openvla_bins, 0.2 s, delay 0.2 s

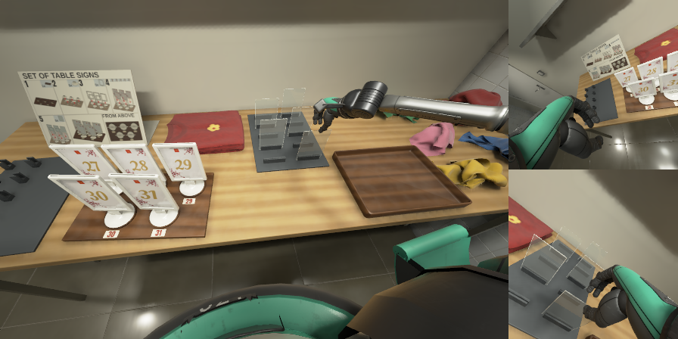R 228 -154 633, -3 48 88, -11 -87 47, 22, tips 15 28 125, 24 65 125, 6 65 125, -10 40 66, -22 39 60. L -519 63 83, 0 66 75, 48 66 -58, 22, tips 15 -28 124, 24 -65 125, 6 -65 125, -10 -40 66, -21 -39 60. Base. Head -17 48. Camera 561, 1 -65 -76

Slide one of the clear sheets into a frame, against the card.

128 131 131 128 128 128 13 128 131 128 128 125 128 128 125 128 128 128 128 128 128 128 128 128 128 128 128 128 59 128 128 128 128 128 128 128 128 128 128 128 128 128 128 128 128 128 128 128 128
